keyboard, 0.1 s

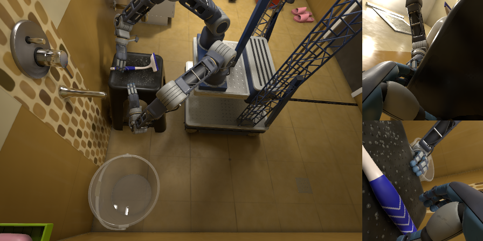R -240 829 746, -30 94 -15, 21 -8 -97, 63, tips 12 2 105, 18 77 106, 4 77 106, -10 78 103. L -163 906 628, -25 37 89, 10 93 -36, 81, tips 13 11 103, 18 -86 105, 3 -87 105, -11 -86 102. Camera 1329, 11 89 45, 99 -12 0

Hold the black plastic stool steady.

R> d11 r16 w5 z12 L> thumb 0 3 -1 index 0 -2 -1 middle 0 -2 -1 ring 0 -2 -1
